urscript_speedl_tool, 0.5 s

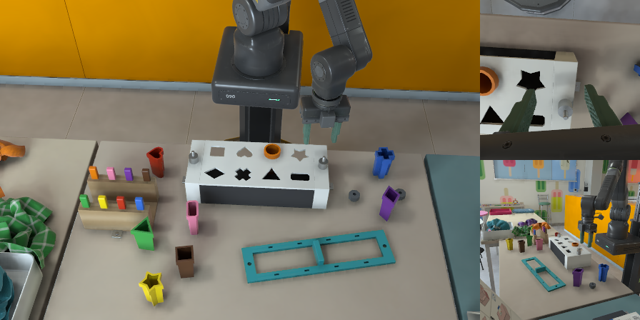R 196 990 973, -1 100 -1, 100 1 9, 59. Base. Camera 1125, 0 74 67, 100 0 0

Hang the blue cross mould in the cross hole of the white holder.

speedl(in_tool([-0.024, 0.260, 0.012, 0.00, 0.00, 0.10]), a=5)
rq_move(118)
set_base([0.000, 0.000, 0.000])
